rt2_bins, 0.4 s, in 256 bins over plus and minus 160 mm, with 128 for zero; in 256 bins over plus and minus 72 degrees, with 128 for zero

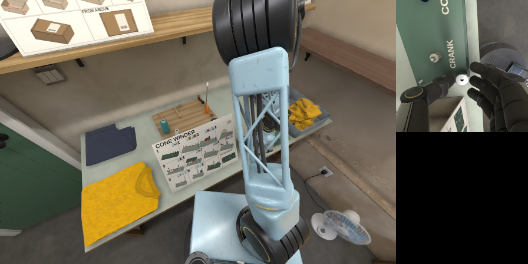R 471 -86 863, -2 -1 -100, -93 -36 2, 28, tips 0 -27 176, 30 24 178, 0 25 178, -30 23 178. Base. Camera 13 210 1596, 59 5 -81, 9 -100 0

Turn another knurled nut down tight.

0 127 129 130 128 128 208 208 128 128 128 128 128 128 128 128 128 128 128 128 128 128 128
